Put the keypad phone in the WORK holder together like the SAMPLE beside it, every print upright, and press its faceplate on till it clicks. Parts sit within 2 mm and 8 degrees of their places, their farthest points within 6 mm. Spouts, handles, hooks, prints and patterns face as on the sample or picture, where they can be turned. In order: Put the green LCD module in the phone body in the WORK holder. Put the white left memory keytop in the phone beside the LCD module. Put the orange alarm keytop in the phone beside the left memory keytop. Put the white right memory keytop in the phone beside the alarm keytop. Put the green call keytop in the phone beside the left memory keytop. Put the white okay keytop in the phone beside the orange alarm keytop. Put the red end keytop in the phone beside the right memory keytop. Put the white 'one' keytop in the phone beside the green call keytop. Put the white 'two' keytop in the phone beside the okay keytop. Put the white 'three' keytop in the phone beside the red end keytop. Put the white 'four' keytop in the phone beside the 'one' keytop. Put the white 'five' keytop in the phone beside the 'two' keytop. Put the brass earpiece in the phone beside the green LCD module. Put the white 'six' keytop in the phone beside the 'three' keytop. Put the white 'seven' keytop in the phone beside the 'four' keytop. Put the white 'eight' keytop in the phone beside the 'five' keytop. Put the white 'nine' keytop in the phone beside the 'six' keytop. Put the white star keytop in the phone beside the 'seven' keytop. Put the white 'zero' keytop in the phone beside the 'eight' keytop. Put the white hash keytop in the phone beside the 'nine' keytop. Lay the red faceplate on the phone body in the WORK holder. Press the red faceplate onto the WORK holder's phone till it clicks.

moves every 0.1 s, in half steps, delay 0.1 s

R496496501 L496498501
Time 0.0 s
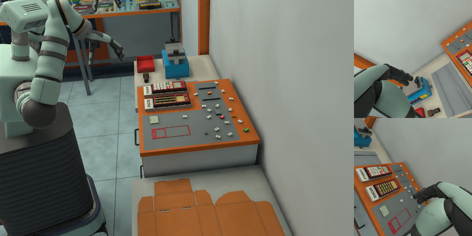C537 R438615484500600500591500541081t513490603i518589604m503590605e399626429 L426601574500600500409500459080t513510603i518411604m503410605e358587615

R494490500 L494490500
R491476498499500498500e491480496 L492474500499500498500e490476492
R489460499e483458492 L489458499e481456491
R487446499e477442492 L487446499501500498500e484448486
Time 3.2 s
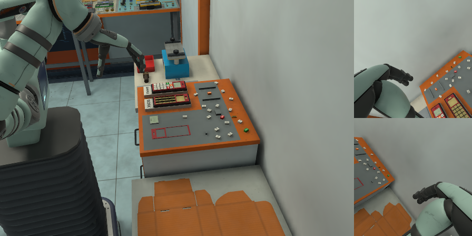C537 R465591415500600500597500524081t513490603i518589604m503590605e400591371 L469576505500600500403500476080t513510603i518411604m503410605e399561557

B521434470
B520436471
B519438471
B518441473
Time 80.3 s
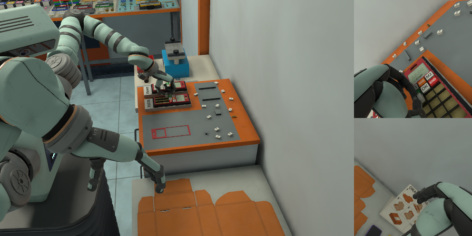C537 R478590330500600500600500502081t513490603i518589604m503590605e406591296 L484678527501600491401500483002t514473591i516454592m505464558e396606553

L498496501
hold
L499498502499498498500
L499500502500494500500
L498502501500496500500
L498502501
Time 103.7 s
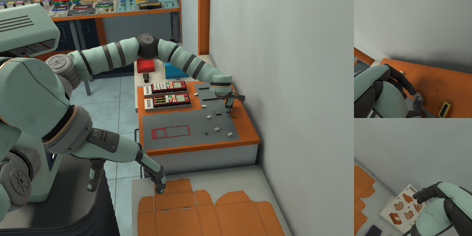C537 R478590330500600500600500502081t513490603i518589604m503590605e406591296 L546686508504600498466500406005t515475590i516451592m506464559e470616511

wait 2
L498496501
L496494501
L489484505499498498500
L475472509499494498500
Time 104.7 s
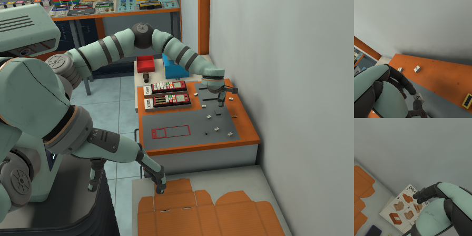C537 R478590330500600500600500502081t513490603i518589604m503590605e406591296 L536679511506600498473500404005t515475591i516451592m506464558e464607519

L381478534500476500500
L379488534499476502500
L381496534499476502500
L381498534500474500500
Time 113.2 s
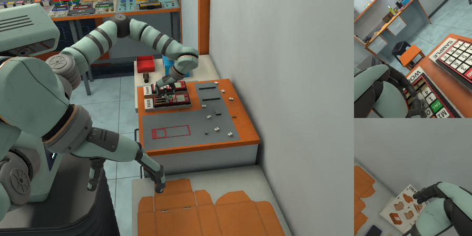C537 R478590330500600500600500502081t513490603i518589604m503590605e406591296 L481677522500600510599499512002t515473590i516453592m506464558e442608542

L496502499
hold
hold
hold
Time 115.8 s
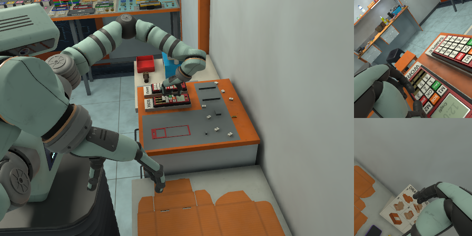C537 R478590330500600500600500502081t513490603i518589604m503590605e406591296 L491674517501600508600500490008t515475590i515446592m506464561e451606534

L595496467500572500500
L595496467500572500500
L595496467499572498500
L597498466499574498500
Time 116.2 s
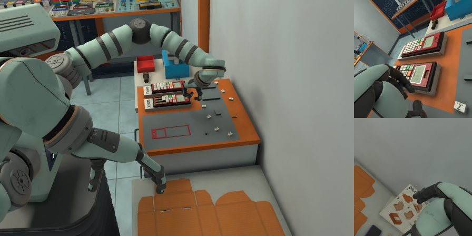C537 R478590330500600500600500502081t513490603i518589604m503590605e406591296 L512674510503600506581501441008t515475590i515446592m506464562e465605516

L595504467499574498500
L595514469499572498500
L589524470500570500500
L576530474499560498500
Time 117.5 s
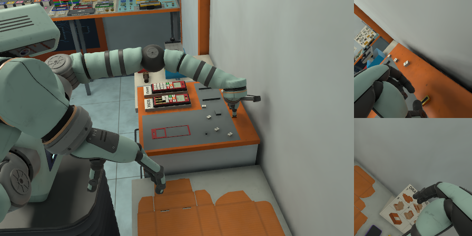C537 R478590329500600500600500502081t513490603i518589604m503590605e406591296 L548682497505600501501500400008t515475590i515446592m506464562e475618492

hold
L495498503
hold
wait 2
L497504503i500502499
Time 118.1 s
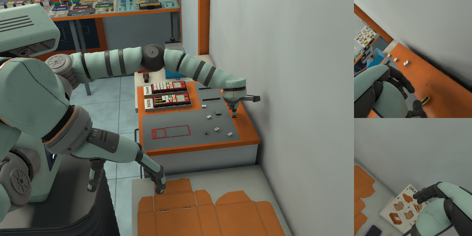C537 R478590329500600500600500502081t513490603i518589604m503590605e406591296 L548682497505600500501500400008t515475590i515446592m506464562e475618492

L496510501t500498499i500503498m500500498
L498514501t500499500i500501500m499500500
L499514502t500498499i500502499m500500499
L497512503i500501500m500500498
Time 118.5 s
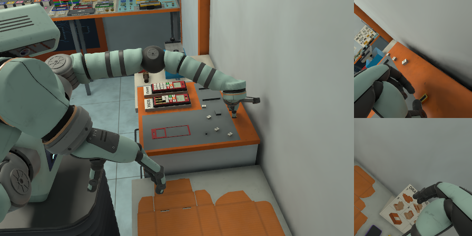C537 R478590329500600500600500502081t513490603i518589604m503590605e406591296 L548684497505600500501500400006t515474590i515448591m506464561e476620492

L496508501
Lt500500501i500499501m500499501
L497500503i500499501m500500502
L497498503
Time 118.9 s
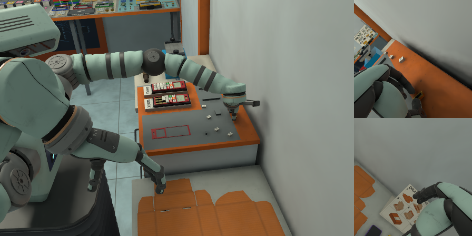C537 R478590329500600500600500502081t513490603i518589604m503590605e406591296 L548687497505600500501500400004t515473590i515448591m506464560e476622491

hold
hold
Lt500497500i500503500
Lt500495500i500505500
hold
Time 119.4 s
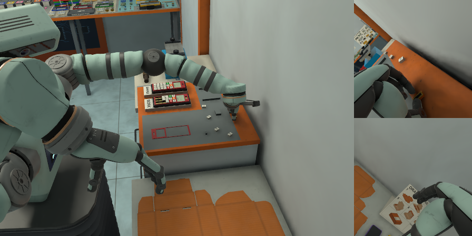C537 R478590329500600500600500502081t513490603i518589604m503590605e406591296 L548687497505600500501500400003t515472591i515449592m506464562e476622491

Li501505500
Lt500497500i501505500
Lt500501499i500501499
Lt500500498i500502498m500500499
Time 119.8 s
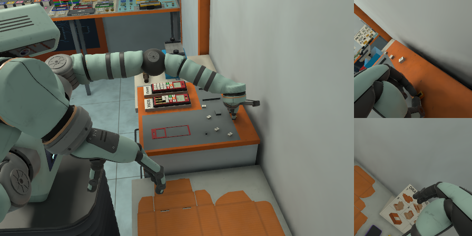C537 R478590329500600500600500502081t513490603i518589604m503590605e406591296 L548687497505600501501500400000t515469591i516453593m506464562e476622491

L495496503500504500500t500499498m500500498
L488490509500510500500t500497499i500503499m500500497
L474478519500522500500
L458466528498536499500m500500498e469442595
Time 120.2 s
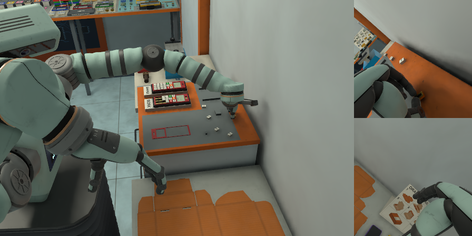C537 R478591329500600500600500502081t513490603i518589604m503590605e406591296 L547686498505600501495501400000t514470590i515453592m506464560e475619494

L440456539498552499500t501497499e447436620
L428452548500564500500m500499498
L423458551500570500500
L423470551499572502500
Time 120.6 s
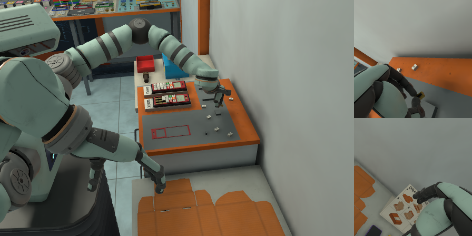C537 R478590330500600500600500502081t513490603i518589604m503590605e406591296 L534677507506600498455501411000t515470591i515453592m506463558e463605519

L422482550499572502500
L422492550498572501500
L425502551498570501500
L428510548498566501500
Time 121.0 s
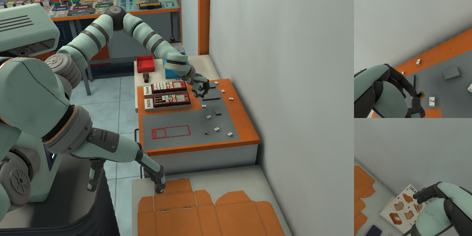C537 R478590330500600500600500502081t513490603i518589604m503590605e406591296 L517674517504600495415501447000t515470591i515453592m506463557e439601541

L438516541500558500500
L451520534500546500500
L470518520500528500500
L486510510500514500500
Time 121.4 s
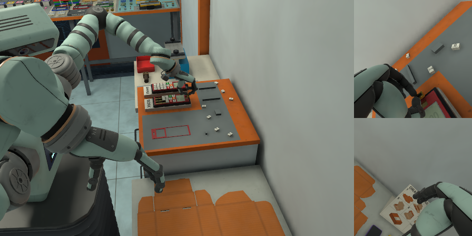C537 R478590330500600500600500502081t513490603i518589604m503590605e406591296 L505678525502600493401501484000t515470591i515453592m506463557e420603551

L493502504
L496498501
hold
hold
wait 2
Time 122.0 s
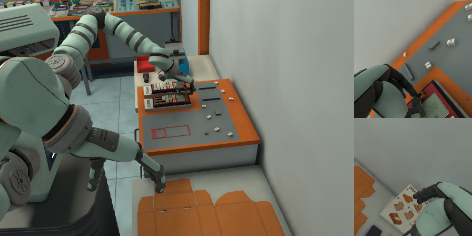C537 R478590330500600500600500502081t513490603i518589604m503590605e406591296 L504679526502600493401501487000t515470591i515453592m506463557e418603551

L499498498
hold
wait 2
L498498501500498500500
L496498501500496500500
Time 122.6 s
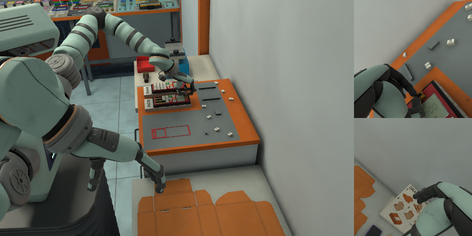C537 R478590330500600500600500502081t513490603i518589604m503590605e406591296 L504679526502600493401501487000t515470591i515453592m506463557e418603551

L496498499500496500500
L498500499
hold
L498500501
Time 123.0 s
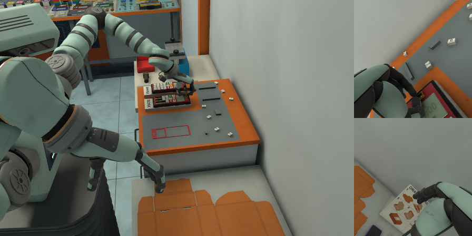C537 R478590330500600500600500502081t513490603i518589604m503590605e406591296 L504680525502600493401501485000t515470591i515453592m506463557e418603551

L498502501
L498502501
hold
hold
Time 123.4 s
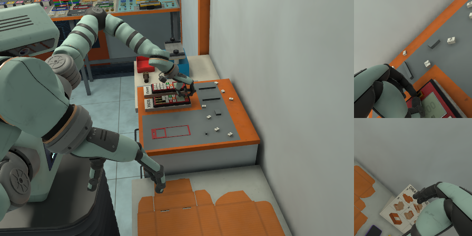C537 R478590330500600500600500502081t513490603i518589604m503590605e406591296 L504681526502600493401501485000t515470591i515453592m506463557e418604551

hold
hold
L498494501
L498490501
L498490499
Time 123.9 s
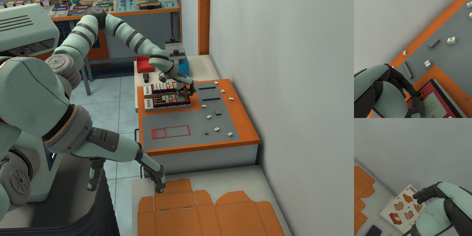C537 R478590330500600500600500502081t513490603i518589604m503590605e406591296 L504680526502600494401501485000t515470591i515453592m506463557e418604551

L498492499
L498492501
hold
hold
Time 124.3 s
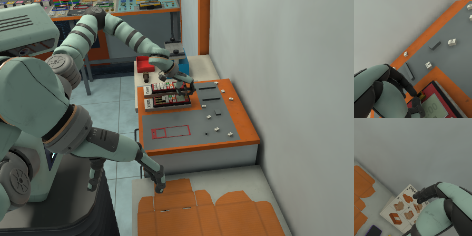C537 R478590330500600500600500502081t513490603i518589604m503590605e406591296 L504679526502600493401501485000t515470591i515453592m506463557e418603551

hold
L498498499510500499500
L498500499518500497500
L498500499514500498500
hold
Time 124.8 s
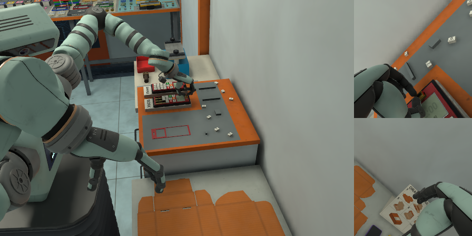C537 R478590330500600500600500502081t513490603i518589604m503590605e406591296 L504679526503600500401503485000t515470591i515453592m506463557e419603551

L498500499
L498502499
L498502501
L498500501
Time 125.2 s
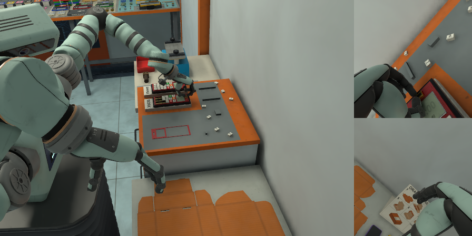C537 R478590330500600500600500502081t513490603i518589604m503590605e406591296 L503680526503600503401503485000t515470591i515453592m506463557e419604551

hold
hold
Lt500499499i500501499
L498496501t499500500i500501500
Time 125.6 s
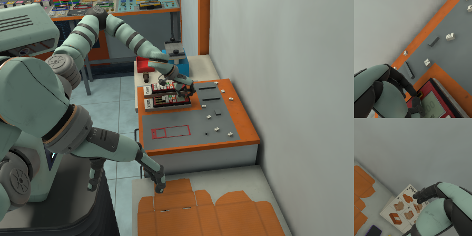C537 R478590330500600500600500502081t513490603i518589604m503590605e406591296 L503680526503600503401503485000t515470591i515453592m506463557e420604551

L498494501t500501500i500499500
Lt500502500i500498500
L502490501t500503500i499497500
L512484505499498498500t500507500i499491500m500500502
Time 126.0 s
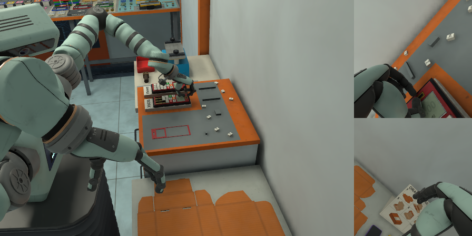C537 R478590330500600500600500502081t513490603i518589604m503590605e406591296 L504680526503600503401503485001t515471591i515452592m506463557e419604551

L533474514498494499500t500505500
L554468525496490501500m500501504
L578476535496484501500m500501504e560492476
L596488543496482501500
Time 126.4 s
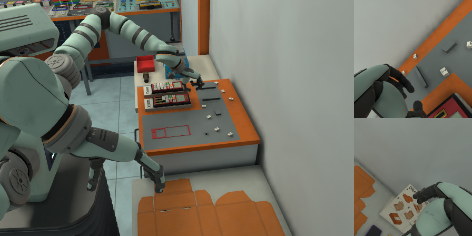C537 R478590330500600500600500502081t513490603i518589604m503590605e406591296 L513675530502600500402502479010t515476591i514444592m506463560e423603550

L605502547494482500500
L601516546494482500500
L585524540498484499500
L566526530498486499500
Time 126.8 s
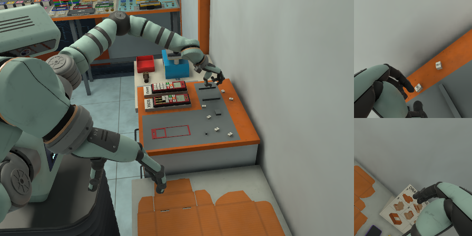C537 R478590330500600500600500502081t513490603i518589604m503590605e406591296 L535677540501600496406499466010t515477591i514444592m506464562e441606542

L539520521
L517510510501496498500
L505502505
hold
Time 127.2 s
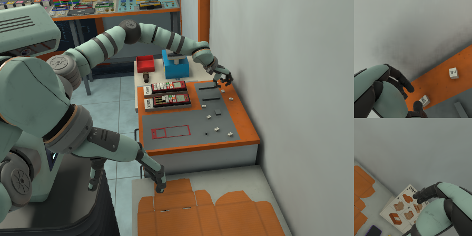C537 R478590330500600500600500502081t513490603i518589604m503590605e406591296 L543681543501600495408499461010t515477591i514444592m506464562e451612536

hold
hold
L498504501
L498512501500502500500
L499514498
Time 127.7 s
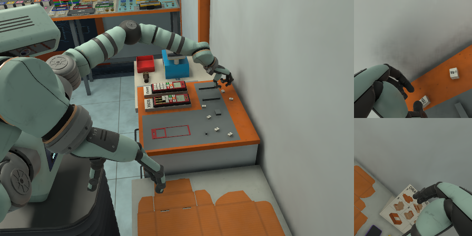C537 R478590330500600500600500502081t513490603i518589604m503590605e406591296 L544682543502600495408500461010t515477591i514444592m506464562e451613536

L499512498
L498510499
L498508499
hold
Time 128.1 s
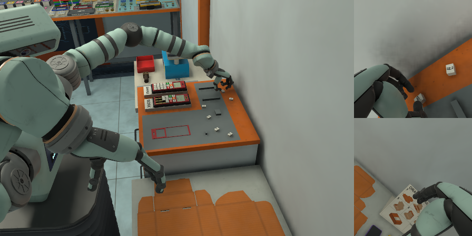C537 R478590330500600500600500502081t513490603i518589604m503590605e406591296 L544685543502600495407500462010t515477591i514444592m506464562e452615535

L498500499
hold
hold
hold
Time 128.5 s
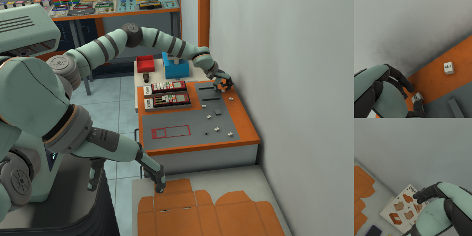C537 R478590330500600500600500502081t513490603i518589604m503590605e406591296 L544686543502600495407500462010t515477591i514444592m506464562e452615535

Lt500495500i501506500
hold
hold
Li500506500
Li500506500
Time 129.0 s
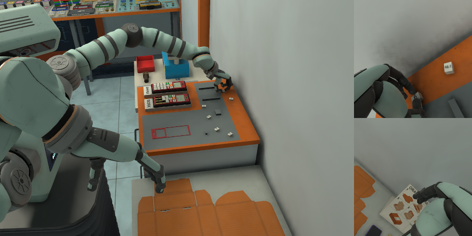C537 R478590330500600500600500502081t513490603i518589604m503590605e406591296 L544686543502600495407500462003t515472591i515449592m506464562e452615535

Lt500499500
Lt500501499i500501498
Li500501498m500500498
L498496501t501498498i501503498
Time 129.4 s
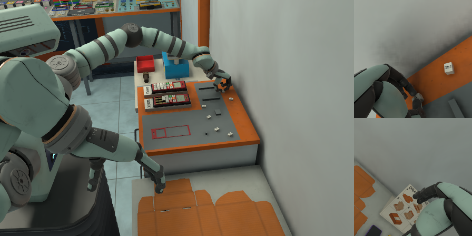C537 R478590330500600500600500502081t513490603i518589604m503590605e406591296 L544686543502600495407500462002t514473591i515453592m506464562e452615535

L496492501t501496499m500500497
L484480496499502498500
L467466486499504498500t500497499m500500498
L440456477500506500500
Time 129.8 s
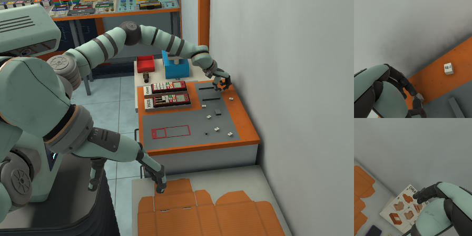C537 R478590330500600500600500502081t513490603i518589604m503590605e406591296 L542684542502600495407500463002t515473591i516453592m506464559e451614536

L408452466498508501500m500499498
L387456455496510501500
L375470450496512501500
L373486451496514501500
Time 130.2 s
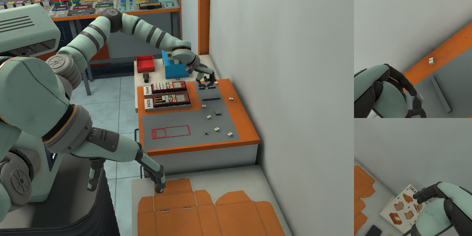C537 R478590330500600500600500502081t513490603i518589604m503590605e406591296 L522675534503600494405501469002t515473591i516453592m506463557e434604545

R498498501 L373494451496514501500
L377498450497514503500
L381500451497512503500
L400506458496510501500
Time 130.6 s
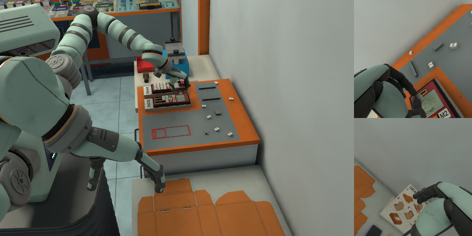C537 R478590330500600500600500502081t513490603i518589604m503590605e406591296 L495674523503600492402501479002t515473591i516453592m506463557e411603552

L428516471499508502500
L456518483499506502500
L481514492
L494508500
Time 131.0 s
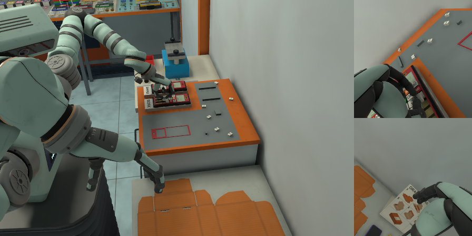C537 R478590330500600500600500502081t513490603i518589604m503590605e406591296 L482677518502600491401501484002t515473591i516453592m506463557e399604553

hold
hold
hold
L498498499
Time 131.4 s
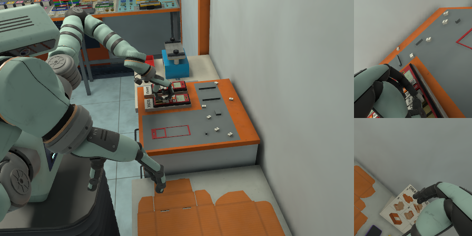C537 R478590330500600500600500502081t513490603i518589604m503590605e406591296 L481678518502600491401500484002t515473591i516453592m506463557e399604553

L498500499500498500500
L498502499
L498504501
L498504501
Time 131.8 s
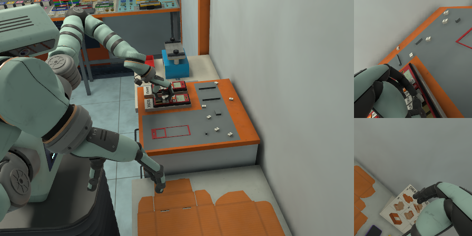C537 R478590330500600500600500502081t513490603i518589604m503590605e406591296 L481679517502600491401500483002t515473591i516453592m506463557e399604553

L498502501
L498502499
hold
hold
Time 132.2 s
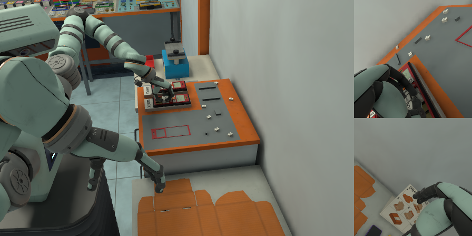C537 R478590330500600500600500502081t513490603i518589604m503590605e406591296 L481680517502600491401500483002t515473591i516453592m506463557e400604553

L498498501
hold
hold
Lt501498499i500502499
L498494501t500499500i500501500
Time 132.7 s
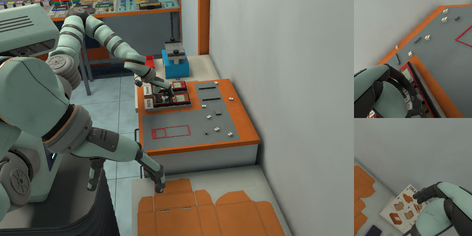C537 R478590330500600500600500502081t513490603i518589604m503590605e406591296 L481680517502600491401500483002t515473591i516453592m506463557e400604553

Lt500501500i500499500
L498494499t500502500i500498500
L502488499500496500500t500503500i500497500
L508482500500488500500t499506501i499492500m500500502
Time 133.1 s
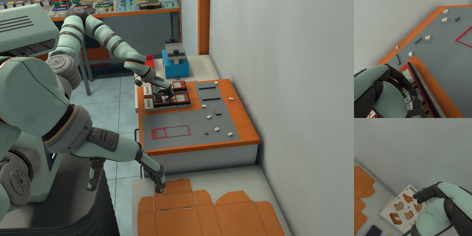C537 R478590330500600500600500502081t513490603i518589604m503590605e406591296 L481679517502600491401500483003t515474591i516452592m506463557e400604553

L526474497502472499500t500503500m500500504
L545470496502454499500
L561478496502436501500m500500503e601482484
L569490496502426501500e628478466
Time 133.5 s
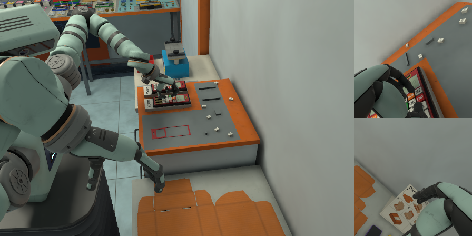C537 R478590330500600500600500502081t513490603i518589604m503590605e406591296 L487675517503600492407500462011t514478591i515445592m506463560e408603553

L575494495504422499500
L575498493502420501500
L573506493502420501500
L571514496502422501500
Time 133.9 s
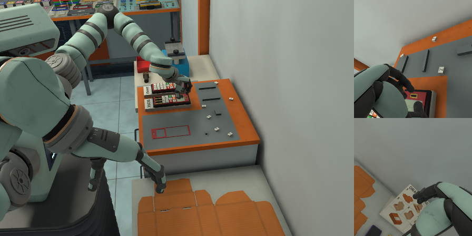C537 R478591330500600500600500502081t513490603i518589604m503590605e406591296 L504674516505600495443499418011t515477591i515444592m506463562e435600543

L565524495502430501500
L553530496502444499500
L531524498502464499500
L513512501500482500500
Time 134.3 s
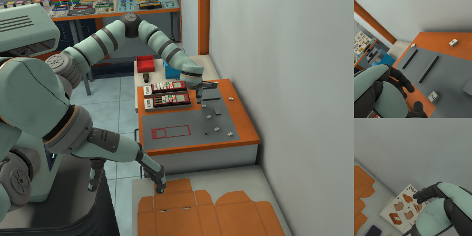C537 R478591330500600500600500502081t513490603i518589604m503590605e406591296 L518679515505600499492500400011t515477591i515444592m506463562e456604528

L502504501
hold
hold
hold
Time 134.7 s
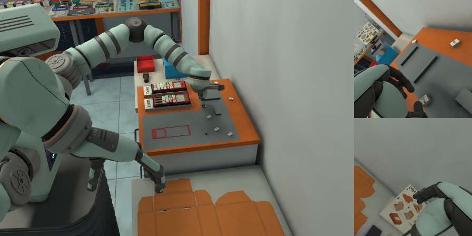C537 R478590330500600500600500502081t513490603i518589604m503590605e406591296 L520681515505600500500500400011t515477591i515444592m506463562e459606526

hold
hold
hold
L497496503
